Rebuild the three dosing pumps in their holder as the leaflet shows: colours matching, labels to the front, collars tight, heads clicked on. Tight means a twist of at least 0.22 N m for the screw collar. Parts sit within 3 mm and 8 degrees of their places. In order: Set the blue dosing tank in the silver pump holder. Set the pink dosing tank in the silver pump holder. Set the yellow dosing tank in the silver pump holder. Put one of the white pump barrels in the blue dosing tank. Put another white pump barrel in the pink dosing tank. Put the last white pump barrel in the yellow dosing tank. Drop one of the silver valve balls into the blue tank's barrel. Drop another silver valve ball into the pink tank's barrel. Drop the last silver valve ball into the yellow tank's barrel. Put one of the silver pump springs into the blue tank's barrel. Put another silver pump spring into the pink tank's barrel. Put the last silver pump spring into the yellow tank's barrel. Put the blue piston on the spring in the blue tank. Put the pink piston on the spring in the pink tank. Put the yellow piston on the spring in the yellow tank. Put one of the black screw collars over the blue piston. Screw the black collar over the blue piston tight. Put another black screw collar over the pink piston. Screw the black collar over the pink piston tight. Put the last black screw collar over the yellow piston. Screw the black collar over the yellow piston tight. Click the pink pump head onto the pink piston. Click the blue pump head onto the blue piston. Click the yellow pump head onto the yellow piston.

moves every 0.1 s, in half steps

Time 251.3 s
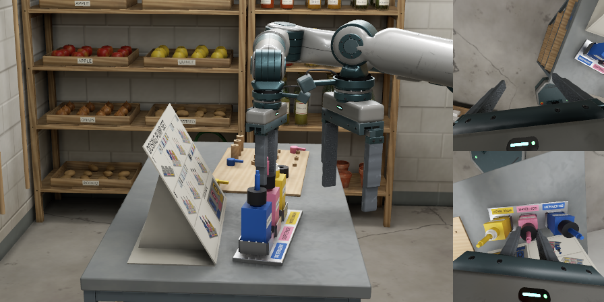C515 R527632669500600500456500410041e541563754 L558606566500600500463500593128e641552547

R502500501500618500500
R502498501500574500500
hold
hold
hold
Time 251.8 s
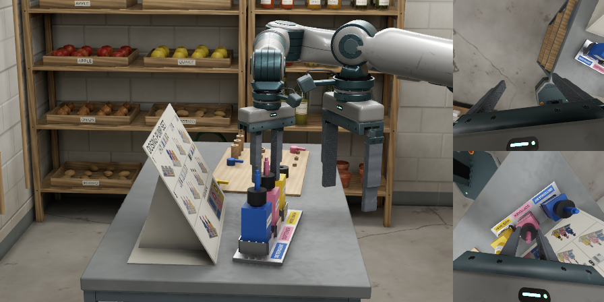C515 R527632669500600500417500445041e541562753 L558606566500600500463500593128e641552547

hold
R502498501500500500513
hold
hold
hold
R502498504500492500500
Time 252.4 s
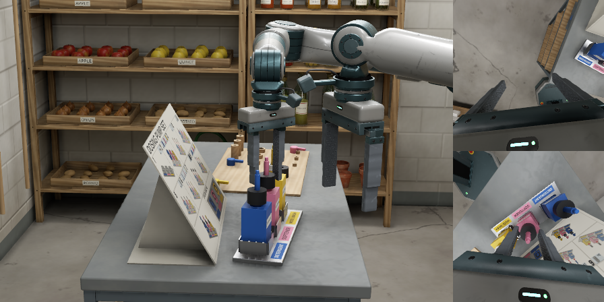C515 R527632669500600501417500445054e541562753 L558606566500600500463500593128e641552547

R502498504498454499500
R503500503498410499500
R502500501500378500500
R502498501499364502500
R502498501499358502500e498510496
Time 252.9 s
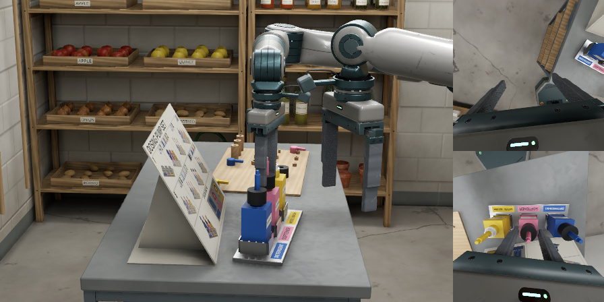C515 R527632669500600500473500404054e541564753 L558606566500600500463500593128e641552547

R502498504500358500500
R500498503500358500500
R502498501500358500500
R502498501498358499500
R502500501500358500500
